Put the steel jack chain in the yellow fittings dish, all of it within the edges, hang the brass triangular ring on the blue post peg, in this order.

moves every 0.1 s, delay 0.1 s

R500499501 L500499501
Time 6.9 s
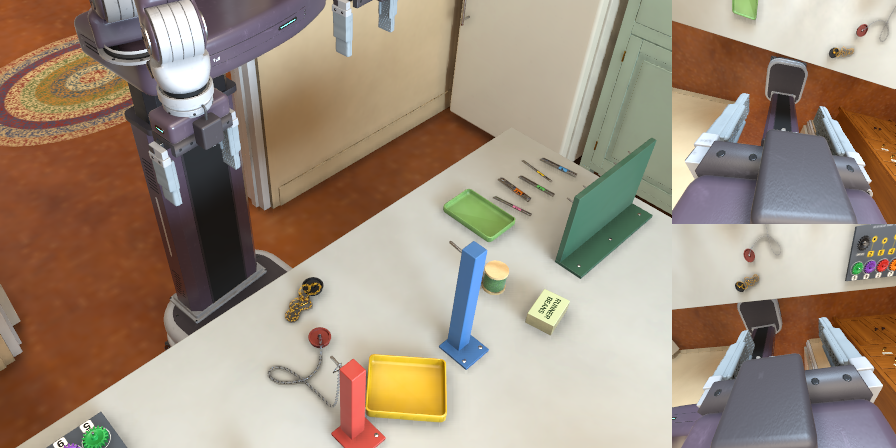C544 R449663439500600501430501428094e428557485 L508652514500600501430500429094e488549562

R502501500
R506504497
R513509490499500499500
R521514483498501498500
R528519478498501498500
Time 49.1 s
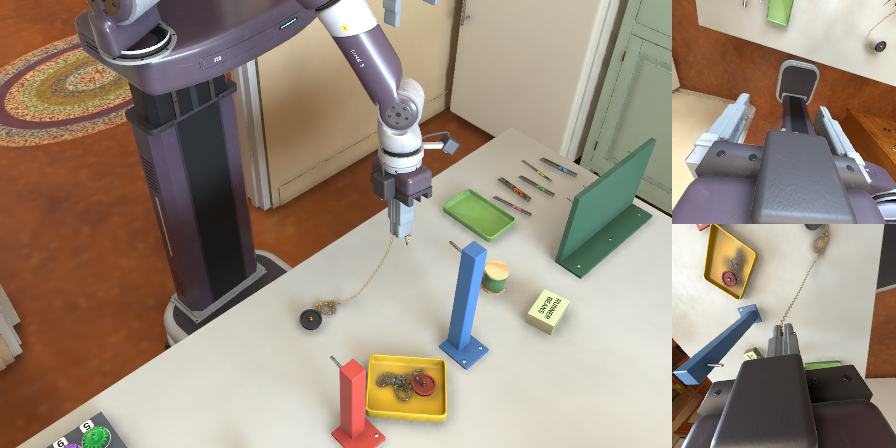C544 R522707457503598482441516579003e478599487 L529652536499600501430500429094e492548572

R519466481494492500500
R522481477494493500500
R518494479495495500500
R512500485
R506501493498499499500
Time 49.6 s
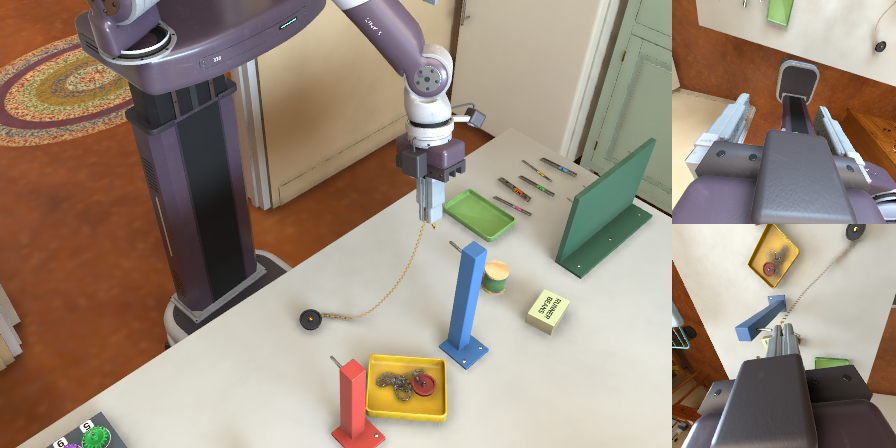C544 R532692446506596473431523568003e478596487 L529652536499600501430500429094e492548572

R501499498499499499500
R498499501
hold
hold
hold
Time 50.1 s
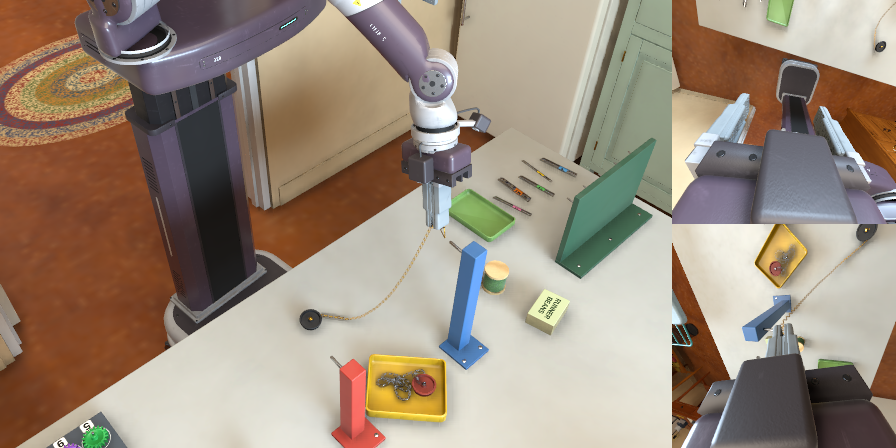C544 R534693445507596472430525567003e478597486 L529652536499600501430500429094e492548572

hold
hold
hold
hold
hold
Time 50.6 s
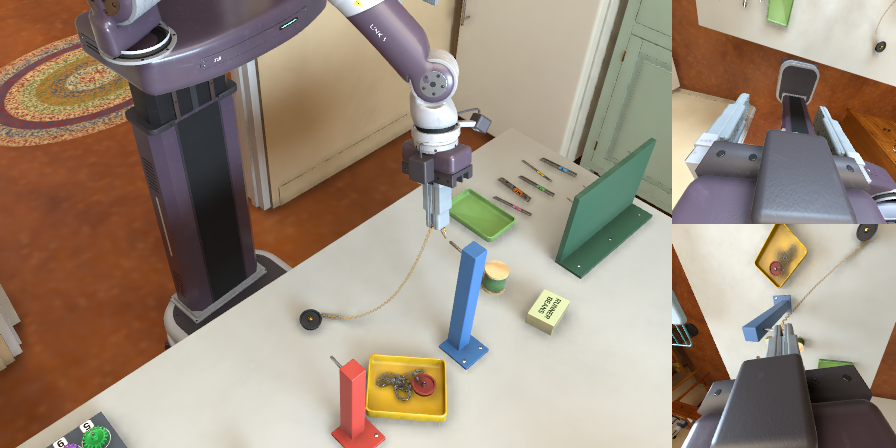C544 R534693444507596472430525567003e479597486 L529652536499600501430500429094e492548572

hold
hold
hold
hold
hold
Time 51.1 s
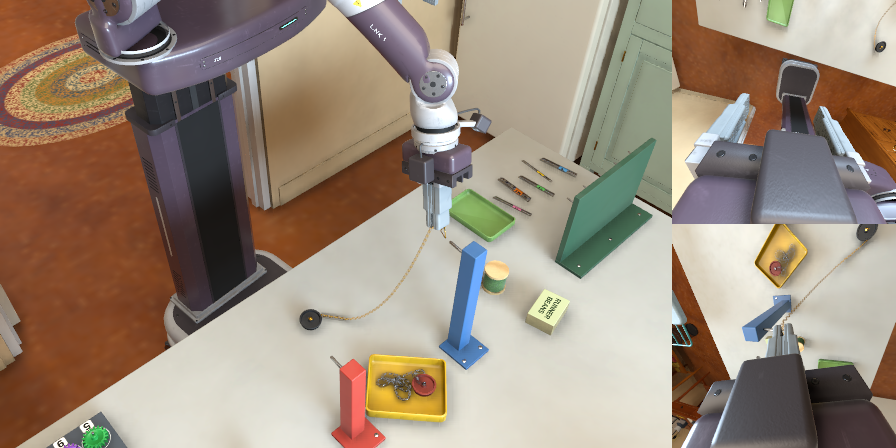C544 R534693444507596472430525567003e479597486 L529652536499600501430500429094e492548572

hold
hold
hold
hold
hold
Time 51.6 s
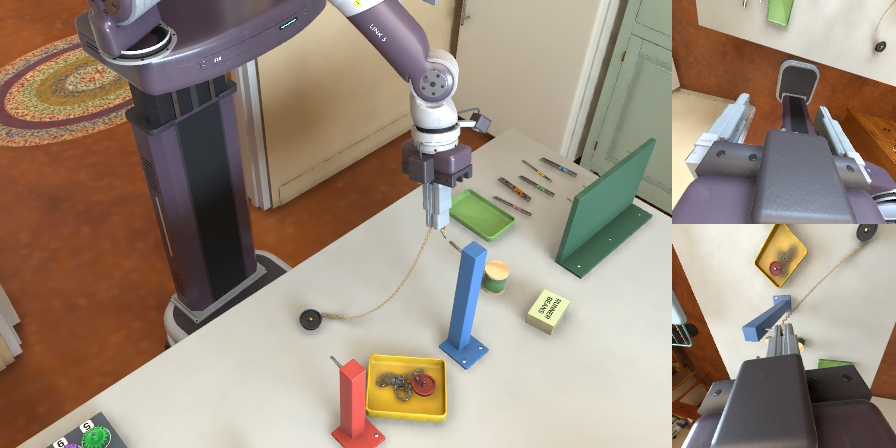C544 R534693444507596472430525567003e479597486 L529652536499600501430500429094e492548572

hold
hold
hold
hold
hold
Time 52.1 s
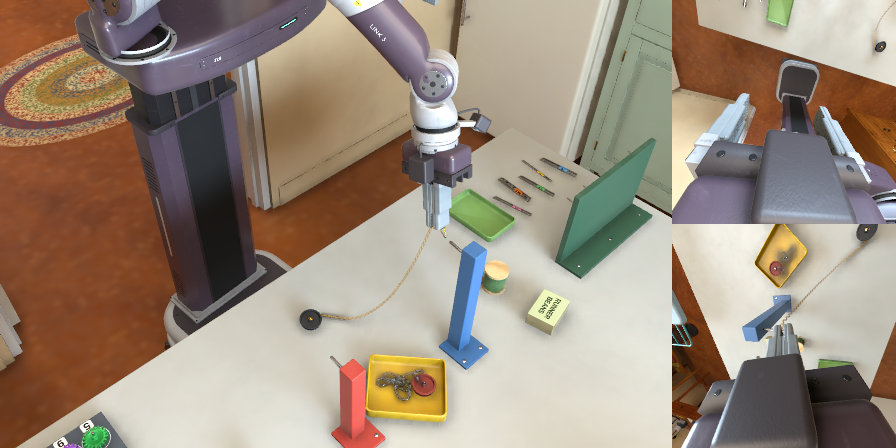C544 R534693444507596472430525567003e479597486 L529652536499600501430500429094e492548572

hold
hold
hold
hold
hold
hold
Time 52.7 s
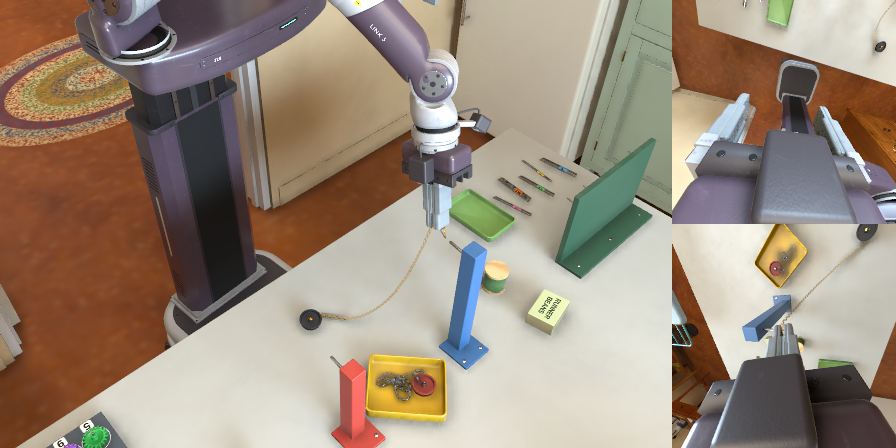C544 R534693444507596472430525567003e479597486 L529652536499600501430500429094e492548572

hold
hold
hold
hold
hold
hold
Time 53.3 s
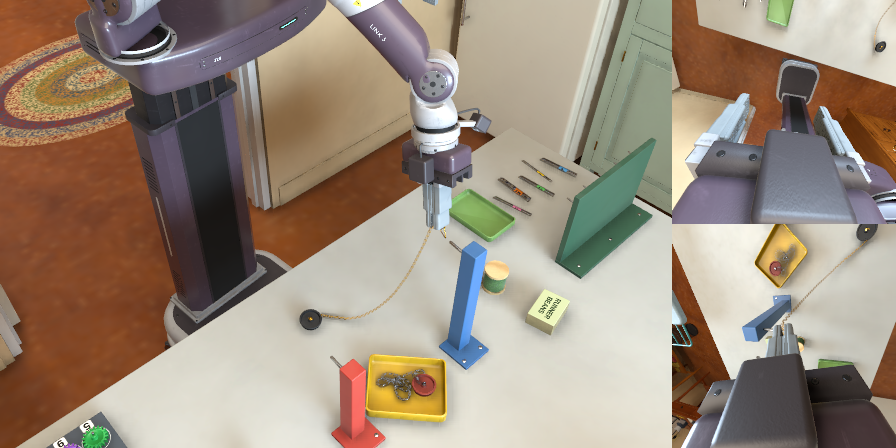C544 R534693444507596472430525567003e479597486 L529652536499600501430500429094e492548572

hold
hold
hold
hold
hold
hold
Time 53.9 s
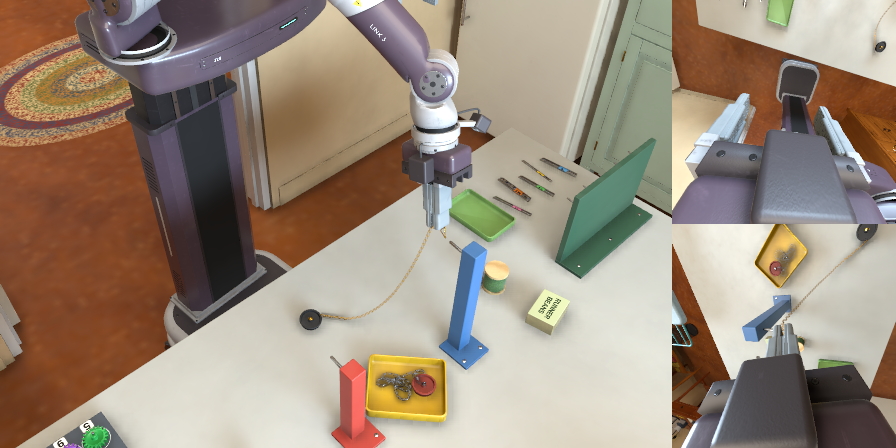C544 R534693444507596472430525567003e479597486 L529652536499600501430500429094e492548572

hold
hold
hold
hold
hold
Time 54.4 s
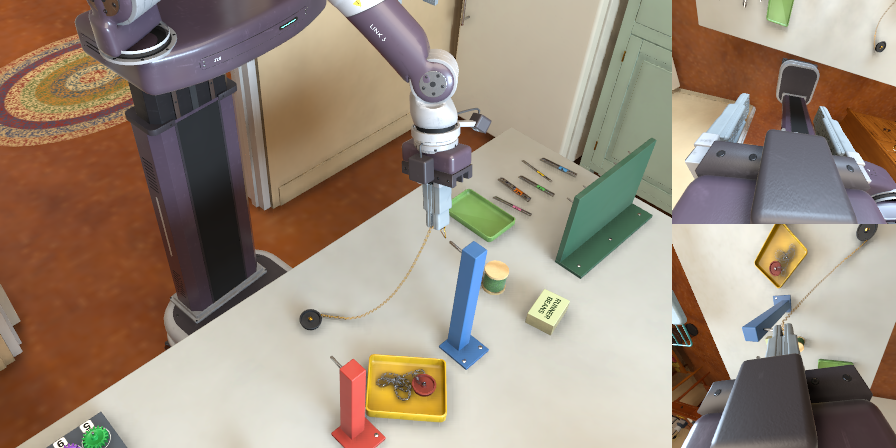C544 R534693444507596472430525567003e479597486 L529652536499600501430500429094e492548572

hold
hold
hold
hold
hold
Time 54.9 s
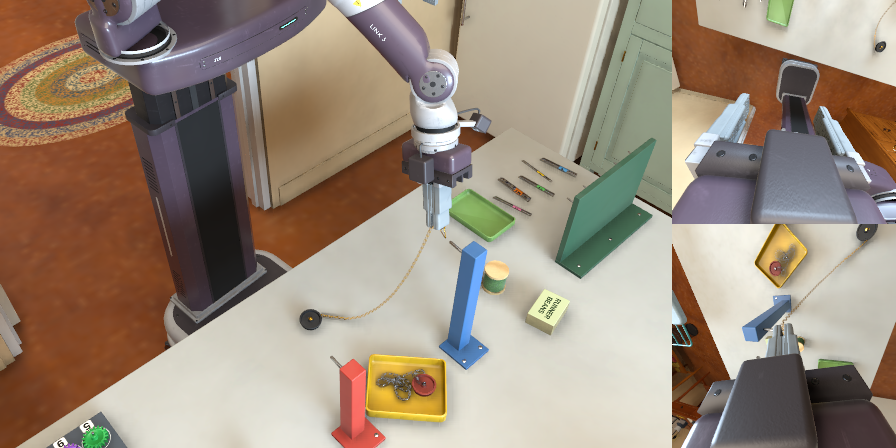C544 R534693444507596472430525567003e479597486 L529652536499600501430500429094e492548572

hold
R498499499
R498499496
R496500493
R496500490
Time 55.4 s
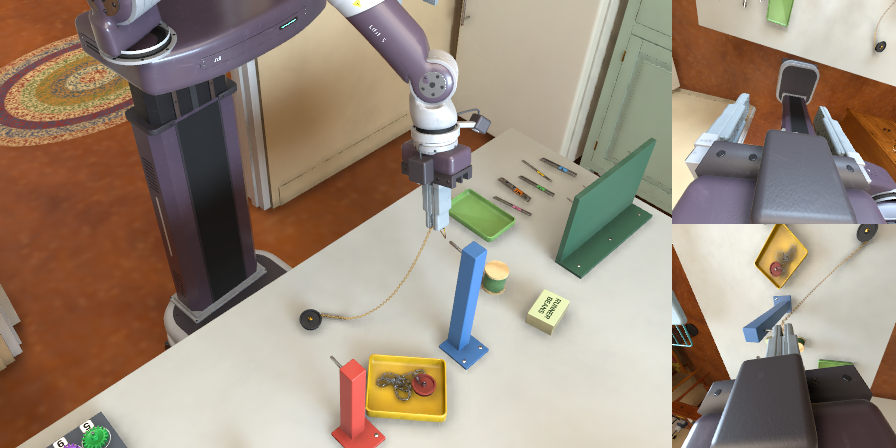C544 R534693444507596472430525567003e478598486 L529652536499600501430500429094e492548572

R498501489
R501501491
R504500495
R504499499
R504498502
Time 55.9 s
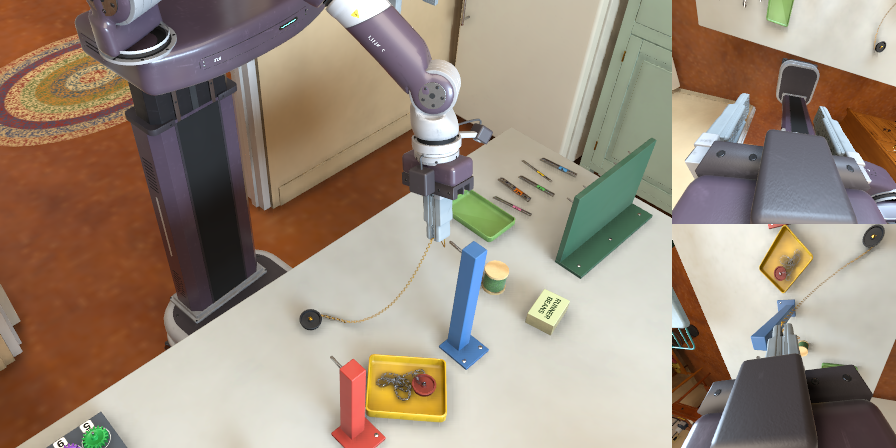C544 R534694439507596472430524567003e479600483 L529652536499600501430500429094e492548572

R502499504
R502499504
R502499503
R502499503
R503499503
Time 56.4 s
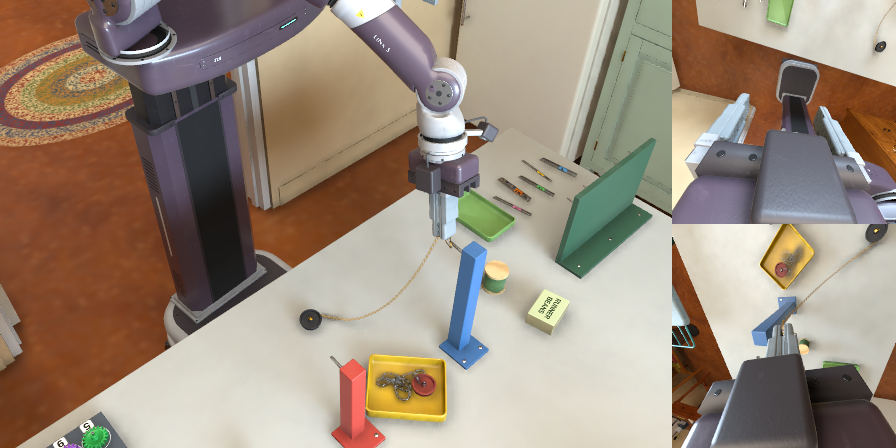C544 R536694440507596472430524567003e480601484 L529652536499600501430500429094e492548572

R502499501
R500499499
R499500498
R499500498
R500499498
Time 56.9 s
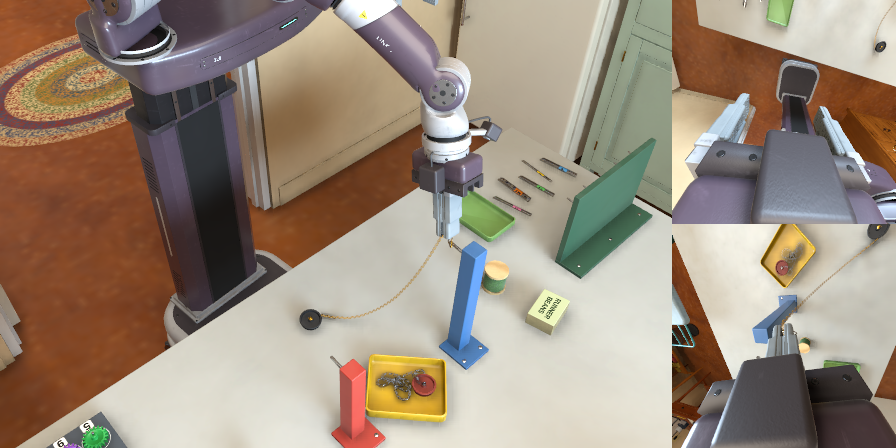C544 R538694440507596472430524567003e480603484 L529652536499600501430500429094e492548572

R500499498
R500499497
R501500496
R502500494
R502500492
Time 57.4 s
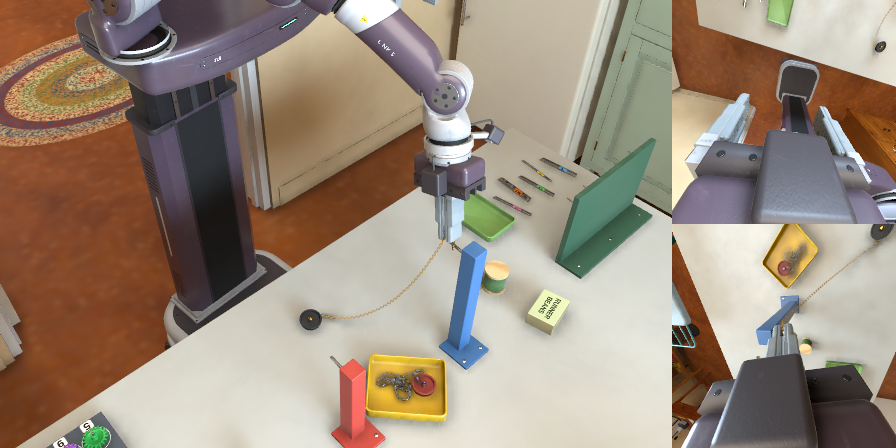C544 R538694438507596472430524567003e480604483 L529652536499600501430500429094e492548572

R502500494
R501500496
hold
hold
hold
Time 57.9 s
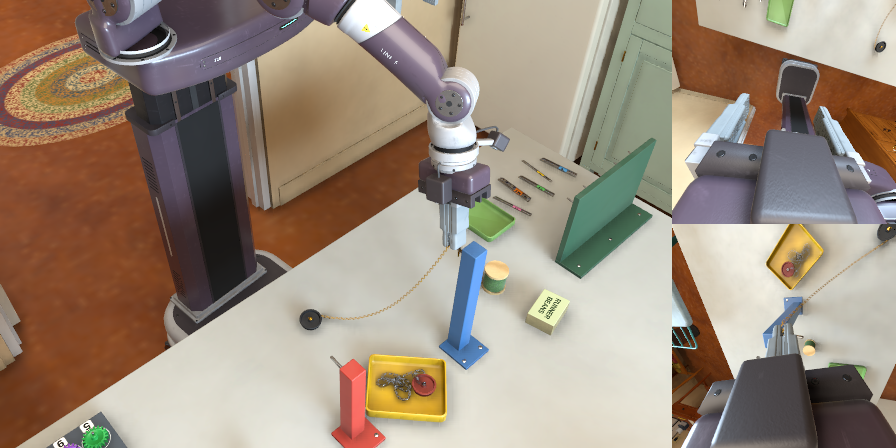C544 R540694435507596472430524567003e481607481 L529652536499600501430500429094e492548572

R499499500
hold
hold
hold
hold
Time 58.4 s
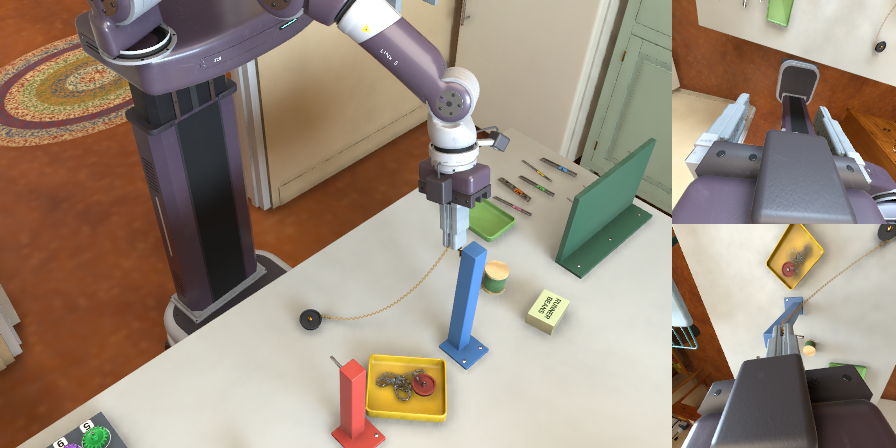C544 R540694435507596472430525567003e481607481 L529652536499600501430500429094e492548572

hold
hold
hold
hold
hold
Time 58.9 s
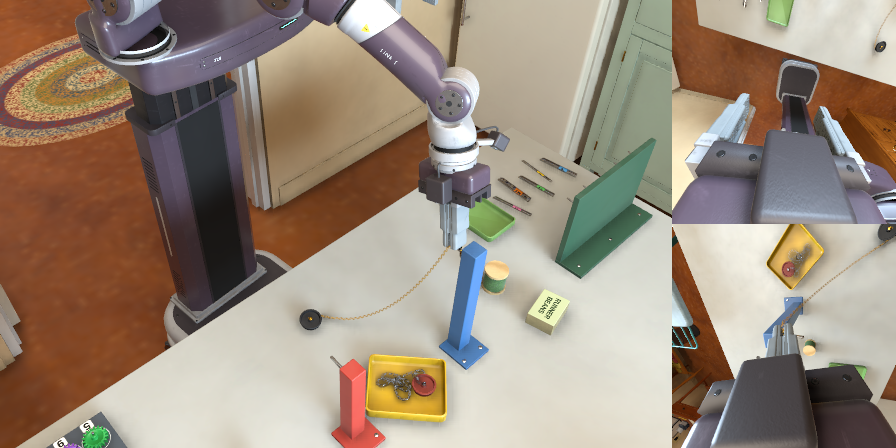C544 R540694435507596472430525567003e481607481 L529652536499600501430500429094e492548572

hold
hold
hold
hold
R498499500
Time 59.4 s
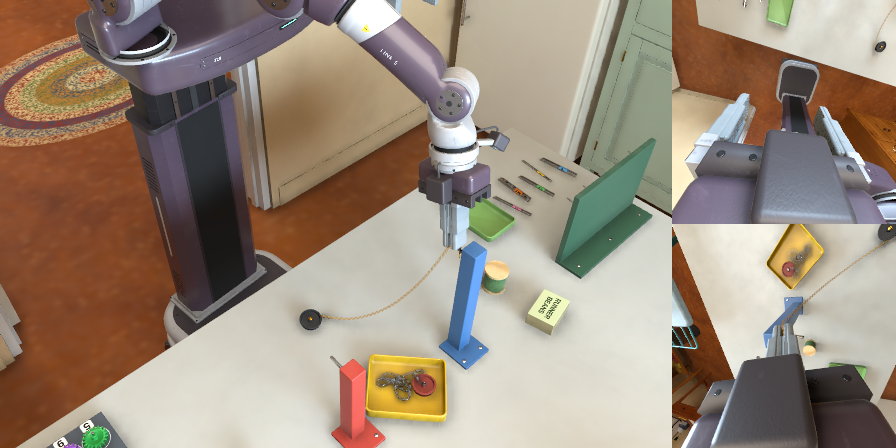C544 R540694435507596472430525567003e481607481 L529652536499600501430500429094e492548572

R495499498
R491500495
R488502493
R488504493
R490508494
